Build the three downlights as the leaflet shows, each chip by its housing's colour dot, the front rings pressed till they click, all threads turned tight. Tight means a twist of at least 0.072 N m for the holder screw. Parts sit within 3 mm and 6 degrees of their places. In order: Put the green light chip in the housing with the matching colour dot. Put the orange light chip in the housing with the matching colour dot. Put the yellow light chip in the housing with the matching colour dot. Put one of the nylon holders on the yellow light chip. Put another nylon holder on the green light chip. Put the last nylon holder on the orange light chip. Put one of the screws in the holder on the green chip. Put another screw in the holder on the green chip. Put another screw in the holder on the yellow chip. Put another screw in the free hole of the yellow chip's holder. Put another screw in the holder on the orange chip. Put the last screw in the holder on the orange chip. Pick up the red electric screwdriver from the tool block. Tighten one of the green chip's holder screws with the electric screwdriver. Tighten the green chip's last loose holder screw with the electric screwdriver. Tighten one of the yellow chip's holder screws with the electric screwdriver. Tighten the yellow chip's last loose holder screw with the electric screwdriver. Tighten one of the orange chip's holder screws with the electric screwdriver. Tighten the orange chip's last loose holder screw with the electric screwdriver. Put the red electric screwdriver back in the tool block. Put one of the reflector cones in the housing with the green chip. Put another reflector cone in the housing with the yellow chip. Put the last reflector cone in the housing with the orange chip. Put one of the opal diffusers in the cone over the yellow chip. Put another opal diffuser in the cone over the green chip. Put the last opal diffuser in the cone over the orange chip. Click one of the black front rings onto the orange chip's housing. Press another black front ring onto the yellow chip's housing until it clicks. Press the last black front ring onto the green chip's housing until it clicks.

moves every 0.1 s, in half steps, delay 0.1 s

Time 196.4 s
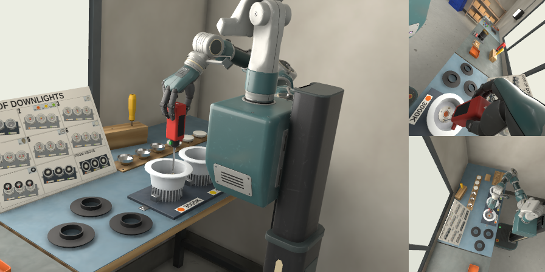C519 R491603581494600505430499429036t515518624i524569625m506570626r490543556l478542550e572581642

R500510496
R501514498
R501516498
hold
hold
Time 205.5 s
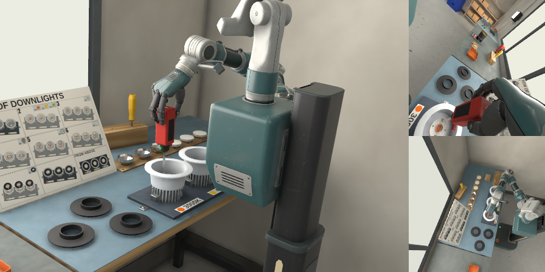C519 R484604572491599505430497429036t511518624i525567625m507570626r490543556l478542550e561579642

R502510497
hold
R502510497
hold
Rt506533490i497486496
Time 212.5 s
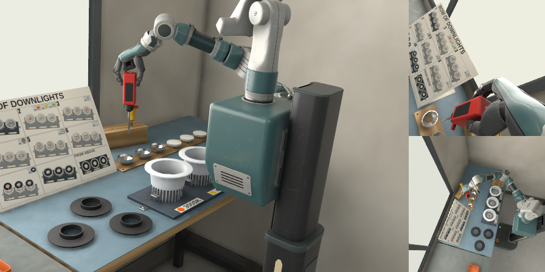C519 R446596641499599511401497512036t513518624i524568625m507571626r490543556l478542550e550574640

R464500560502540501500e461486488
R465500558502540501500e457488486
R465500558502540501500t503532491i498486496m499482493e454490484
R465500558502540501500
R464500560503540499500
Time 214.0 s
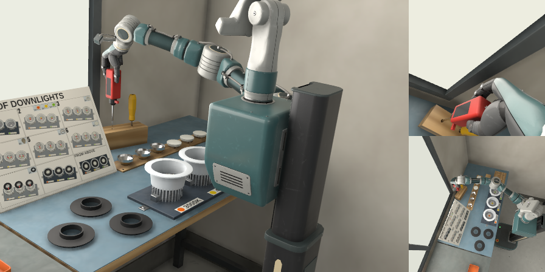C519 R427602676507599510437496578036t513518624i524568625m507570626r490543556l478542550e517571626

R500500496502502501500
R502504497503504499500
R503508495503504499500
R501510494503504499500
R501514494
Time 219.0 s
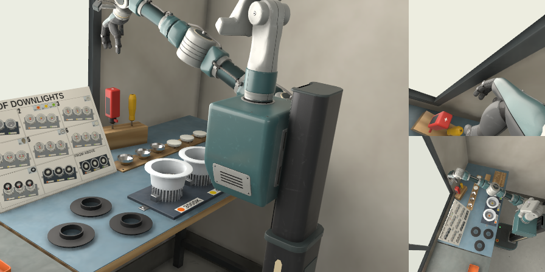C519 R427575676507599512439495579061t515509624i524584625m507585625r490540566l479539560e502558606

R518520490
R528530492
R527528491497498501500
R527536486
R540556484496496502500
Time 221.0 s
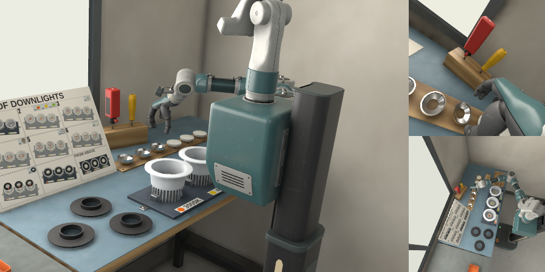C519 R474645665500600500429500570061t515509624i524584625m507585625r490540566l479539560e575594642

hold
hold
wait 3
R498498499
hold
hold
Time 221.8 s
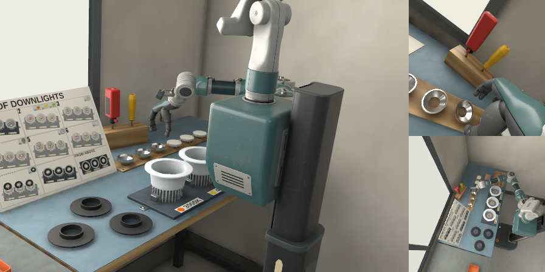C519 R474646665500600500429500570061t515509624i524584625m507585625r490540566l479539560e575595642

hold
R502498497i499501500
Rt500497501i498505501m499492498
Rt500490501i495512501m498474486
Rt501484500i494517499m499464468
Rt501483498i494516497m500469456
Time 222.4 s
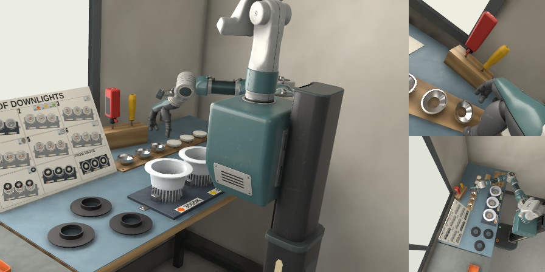C519 R474646665500600500429500570063t515499625i520596626m505559611r490540566l479539560e575595642

Ri495510497m502484464
hold
Ri499501500m500499493
Rt500499500
hold
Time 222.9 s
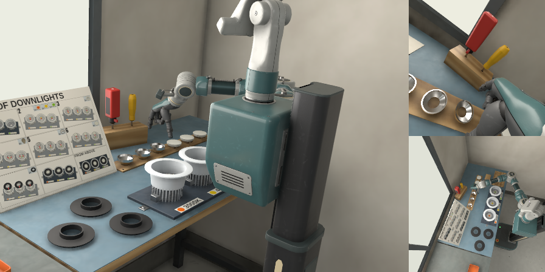C519 R474646665500600500429500570072t515488623i515606623m506543575r490540566l479539560e575595642

Rt500506502i500498501
R499496497t500514502i500493502
R499492497t500516501i500489501
R498496499t500512500i500488501
R500506500t500507499i500488500
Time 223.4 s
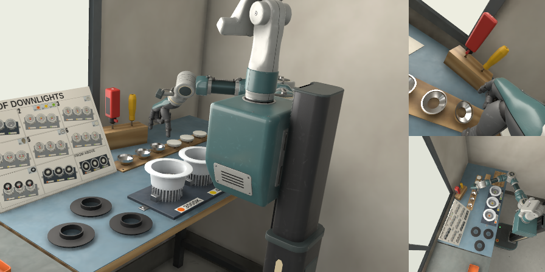C519 R474645665500600500429500570053t515502625i515596626m506543575r490540566l479539560e575595642

R499516502i500495500
R499518502i500495500
R499518502
R500516500
R498516499
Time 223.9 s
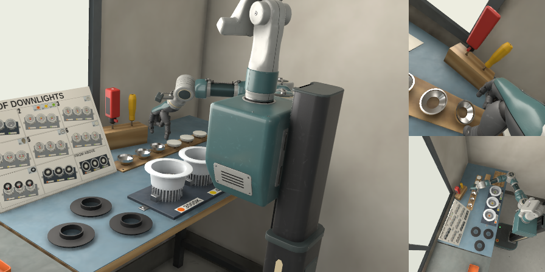C519 R473649666500600500429500570043t515507624i515587625m506543575r490540566l479539560e574596642

R498518499
R498520499
R500522500
R501516498
hold
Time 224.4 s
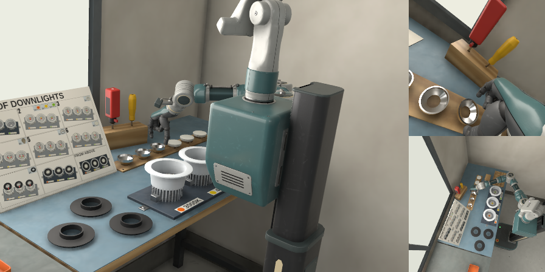C519 R473655667500600500429500570043t515507624i515587625m506543575r490540566l479539560e574598642

hold
hold
R498512499502500501500
R495526501
R496530500
R498520499
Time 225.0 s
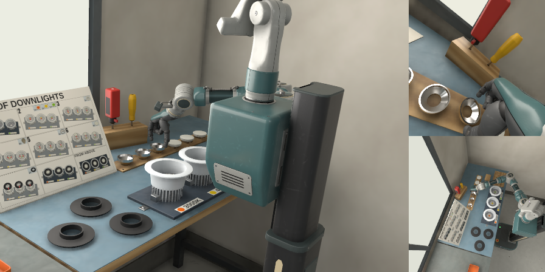C519 R472659667500600500429500570043t515507624i515587625m506543575r490540566l479539560e573600641

R502510497
hold
hold
Rt500504500i500497500
Rt500506500i500495500
Ri500495500
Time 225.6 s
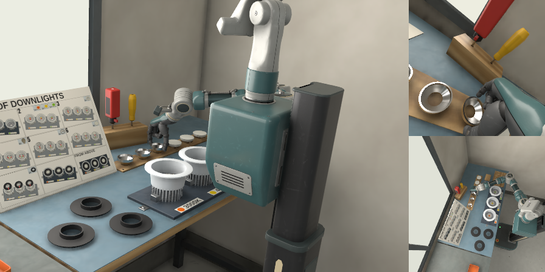C519 R472661667500600500429500570042t515507624i515586625m506543575r490540566l479539560e573600641

Rt500505500i500495500
Rt500504500i500495500
Rt500500501i500499500
Rt500505500i500495500m500500499r500500499l500500499
Rt501510499i501490499m500500497r500500497l500500497
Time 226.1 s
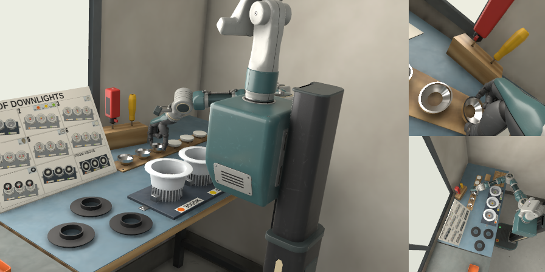C519 R472661667500600500429500570035t515512624i515581625m506543575r490540566l479539560e573600641

Rt501513499i501487499
Rm500500497r500500497
Rt501514498i501486498m501500497r500500497l501501498
Rm501500497l501501498
Rm500500497r500500497l501501498
Rm500500497r500500497l500500498
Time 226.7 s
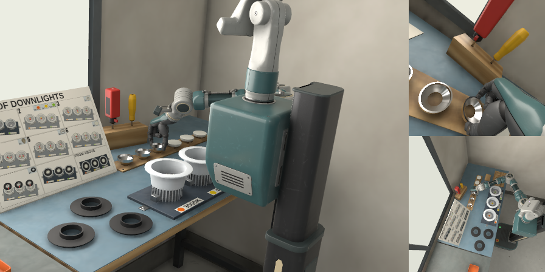C519 R472661667500600500429500570033t515513624i515579625m507543569r490540561l479540555e573600641

R499488497
R499470497m500500497r500501497l500500498
R511444493500498500500e513476501
R530424485501492498500m500500497l500501498
R558424474501486498500
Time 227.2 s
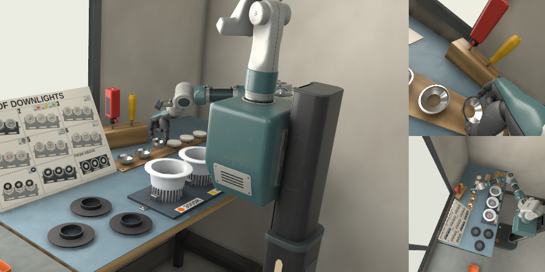C519 R475651666500600501427500569033t515513624i515579625m506544565r490541557l479541552e576596641

R585440465500480500500m500501498r499501499
R602454459500476500500
R607460455500474500500
R605460454500474500500
R603460453498474499500
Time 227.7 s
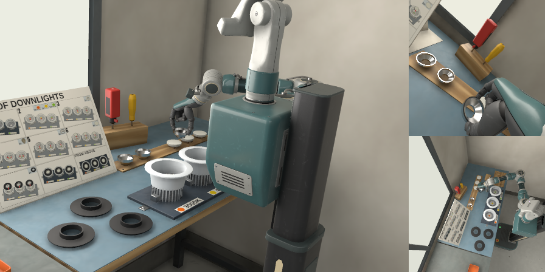C519 R496640658500600501416499555033t515513624i515579625m506545563r490542556l478541551e597592636

R604460455498474499500
R604462455498474499500
R606466456500476500500
R607474455501474498500e589498414
R593496458499478497500
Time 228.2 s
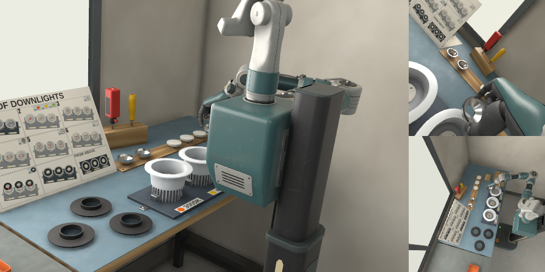C519 R525630646500600502406499534033t515513624i515579625m506545563r490542556l478541551e627588615

R568528469498482499500
R542554481498490499500
R521562492
R507548497500498500500
R501524498
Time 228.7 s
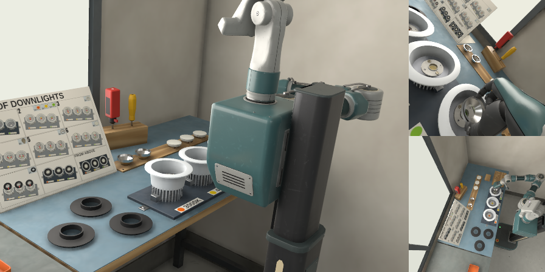C519 R536640642500600501403500525033t515513624i515579625m506545563r490542556l478541551e634588605

R498506499
hold
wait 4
R497500498
hold
hold
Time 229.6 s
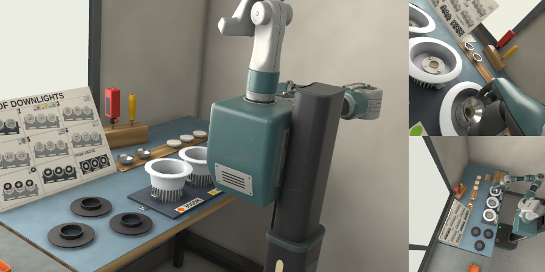C519 R535642642500600501403500525033t515513624i515579625m506545563r490542556l478541551e634587605

hold
R503506499498500499500
R503512499
R503514499
R499512497t500511499i500490499r500501499
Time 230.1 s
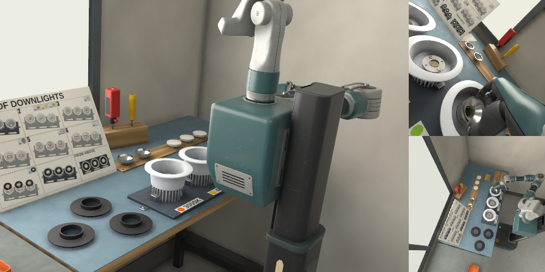C519 R536644642501600500403501525033t515513624i515579625m506545563r490542556l478541551e634587605

Rt500504500i500497500r500501500
Rt500499500i500501500r500499500
Rt500499500r500499500
Rt500498500i500501500
Rt500498500i500502500
Rt500497500i500503500
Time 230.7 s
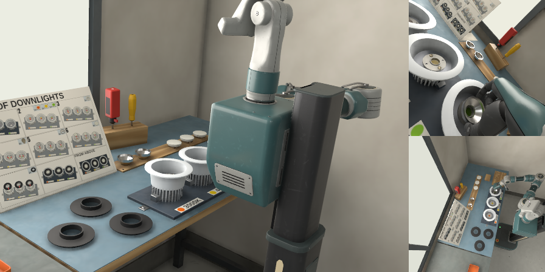C519 R536645642501600501403501525036t515511624i515581625m506545563r490541556l478541551e634587605

Rm500500501r500500501
Rt500499500m500499505r500499504l501498503
Rm500500506l500498505
Rm500500506r500499507l500498504
Rm500500506
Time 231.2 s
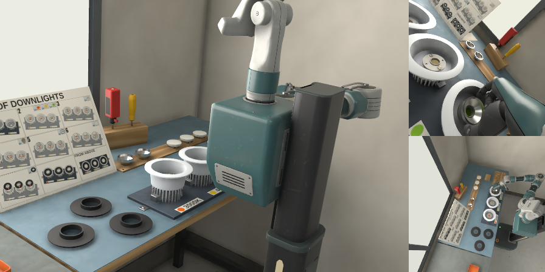C519 R536645642501600501403500525040t515509624i515584625m506544568r490540560l479539555e634587605

Rm500499505r500500504l500500502
Rr500500502
R499484497m500500502r500500502l501500502
R499458497l501500502e502510497
R482442499t500498500i500502500
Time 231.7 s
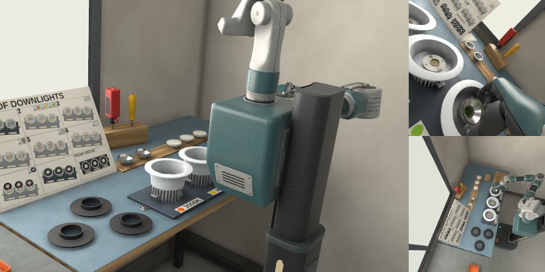C519 R536643642501600501403501525040t515509624i515584625m506543574r490540566l479539558e634587605

R451448503l500500502
R419470507l500500501
R397496508
R390514508
R388520507
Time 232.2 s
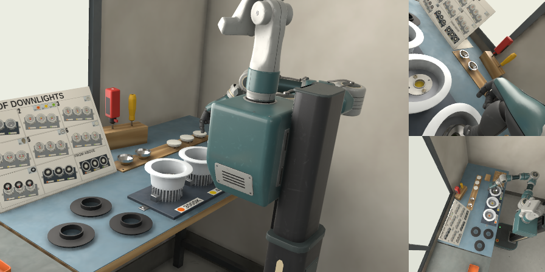C519 R519635644501600500403501525042t515507624i515586625m506544574r490540566l479539559e625588617

R390518508
R390518508
R390516508
R391516506
R391518506e400510538
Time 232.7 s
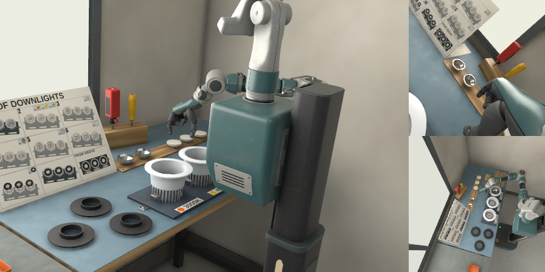C519 R488641647501600500403501525042t515507624i515586625m506544574r490540566l479539559e594592637

R391518506e395508530
R393524508501500503500e398510522
R400536507
R424550506
R457558502
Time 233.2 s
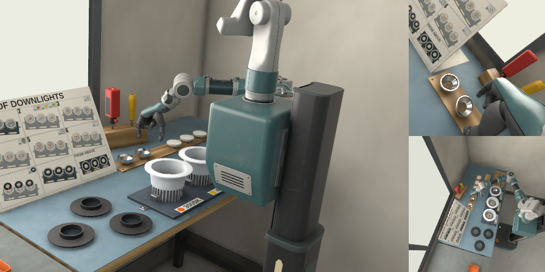C519 R463649649501600500403501525042t515507624i515586625m506544574r490540566l479539559e569595642

R487550499
R499526497
hold
hold
hold
hold
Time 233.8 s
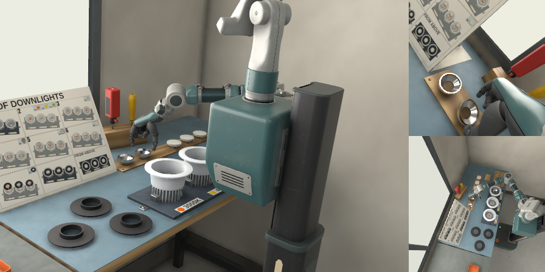C519 R461655649500600500403500525042t515507624i515586625m506544574r490540566l479539559e567598642

hold
R502498497
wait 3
R501512498500502500500
R501524498
R499528497
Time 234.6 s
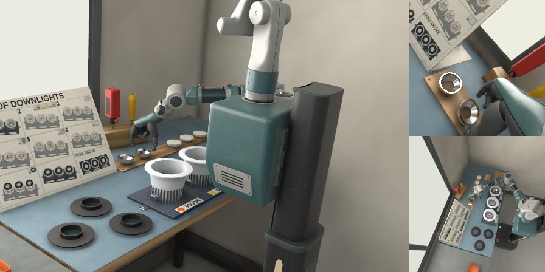C519 R461658649500600500403500526042t515507624i515586625m506544574r490540566l479539559e567599642

R499520497
R500510496
R502504497
hold
Rt500503500i500497500
Rt500505500i500495500
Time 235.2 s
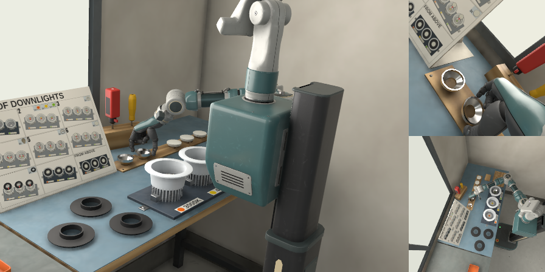C519 R461661649500600500403500526042t515507624i515586625m506544574r490540566l479539559e567600642

Ri500495500
Rt500504500i500495500
Rt500503500i500495500
Rt500499500i500499500
Rt500505500i500495500m500500499r500500499l500500499
Rt501510499i501491499m500500497r500500497l501500497
Rt501514499i501488499
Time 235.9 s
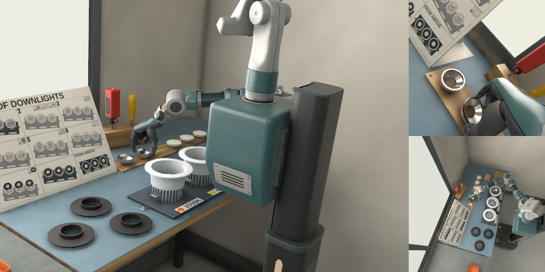C519 R461661649500600500403500526035t515512624i515580625m506544574r490540566l478539559e567600642

Rm500500497r500500497l501501497
Rt500514498i501486498m500500497r500500497l501501497
Rm500500497r500500497
Rm500500497r500500497l500500498
Rt501514499m500500497r500500497l500500498
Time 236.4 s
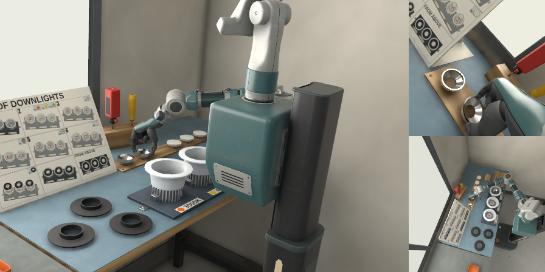C519 R461661649500600500403500526033t515513624i515579625m506544569r490540561l479540554e567600642

R500488496
R500468496m500500497r500501498l500501498
R518450483500490500500
R547442461500476500500
R575442442500466500500m500501498r499501499l500501499e571474494
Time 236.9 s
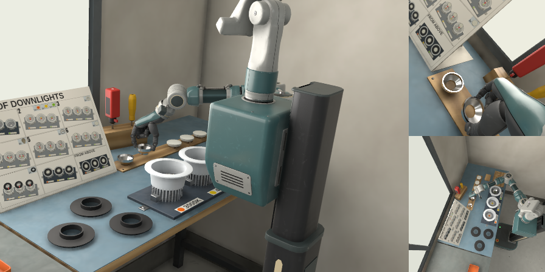C519 R465653646500600500402500518033t515513625i515579625m506544564r490541558l479541552e572597642

R584444434501460498500e581470490
R584444431501458498500
R584446431498458499500r500501499
R584444431498458499500
R585444432498458499500
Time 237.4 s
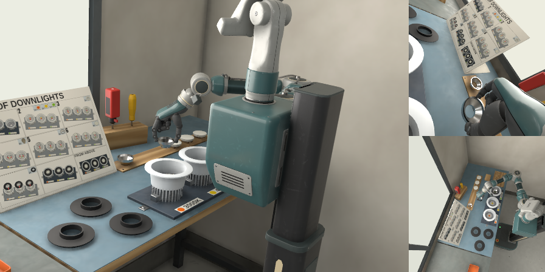C519 R484640632500600501401500487034t515513625i515579625m506545563r490542557l478542551e588592639

R585444430500456500500
R585444430498456499500
R581456432498458499500
R578480437499462497500
R563514449499468497500
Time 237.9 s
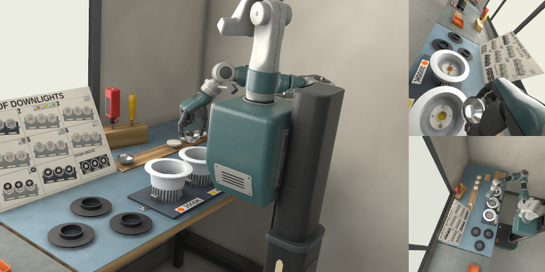C519 R505628615499600501412500453034t515513625i515579625m506545563r490542556l478542551e604590632

R540546465498480499500
R519564481498490499500
R507566492
R502550497
R501526498
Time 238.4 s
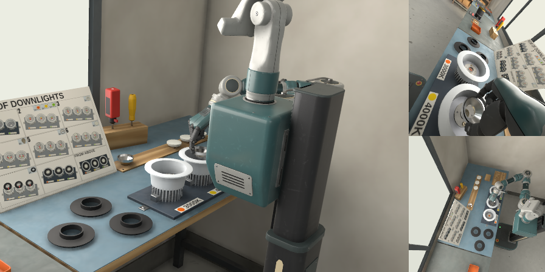C519 R512642610500600501418501442034t515513625i515579625m506545563r490542556l478542551e611590628

hold
hold
hold
R499504497
R498510499
R498514499
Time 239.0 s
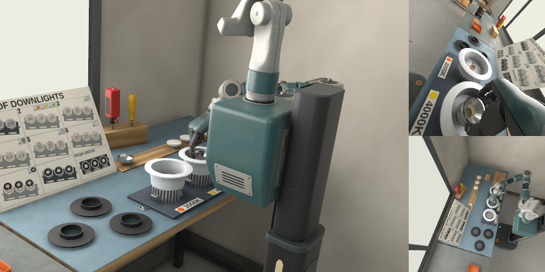C519 R512643610500600501418501442034t515513625i515579625m506545563r490542556l478542551e611590628

R499512497t501511499i501490499r500501499
Rt500504500i500496500r500501500
Rt500499500i500501500r500499500
Rt500499500i500501500r500499500
Rt500498500i500502500
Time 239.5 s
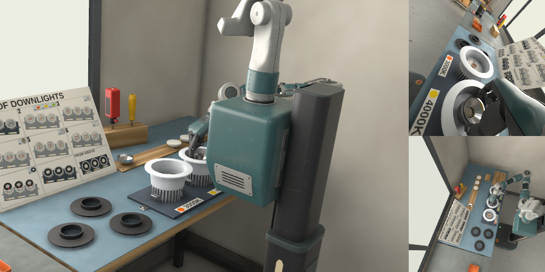C519 R512645610500600501418501442035t515512625i514580625m506545563r490542556l478542551e611590628

Rt500498500i500502500
Rt500497500i500503500
Rt500498500m500499502r500500502l500499501
Rm500499506l500498504
Rm500498507r500499506l500499503
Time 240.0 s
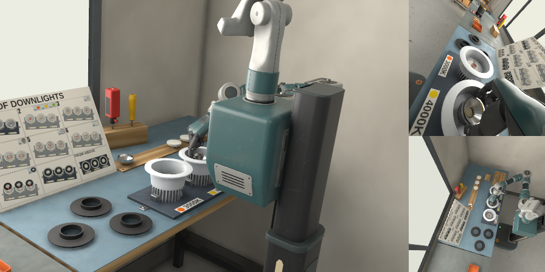C519 R512645610500600501418501442040t515509625i514584625m506544563r490541556l478541551e611590628

Rm500499507r500499504l501499505
Rt500501500m500500506
Rr500500502l500500503
Rr500500502l500500502
R501482498r500500502l500500502
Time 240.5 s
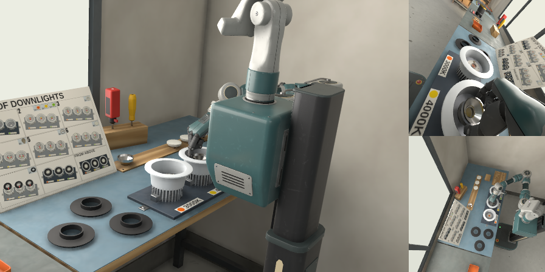C519 R512645610500600501418501442039t515509625i514584625m506543574r490540562l478540557e611590628

R501454498r500500502
R481440505500504500500t500498500i500502500r500500502
R447450515500512500500r500500502l500499501
R413476527500518500500
R398502534500524500500e415504544
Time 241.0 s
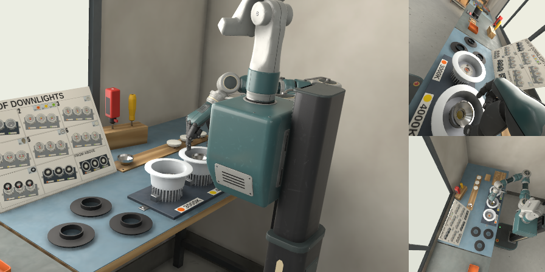C519 R506635612500600501416500447041t515508625i514586625m506543574r490540566l478539559e603591633

R392518535500526500500e406502539
R391520537502526501500
R392522535502526501500l501500500
R391520537502526501500
R389522536502526501500
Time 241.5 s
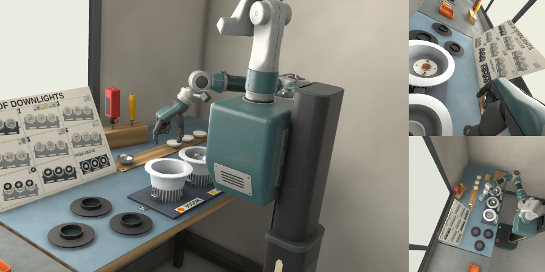C519 R481639621501600500407501464042t515507625i514586625m506543574r490540566l478539560e584592640

R389522536501526503500e403510509
R392530535501526503500e406506504
R399538535502526501500
R421552527502520501500
R453562516502512501500
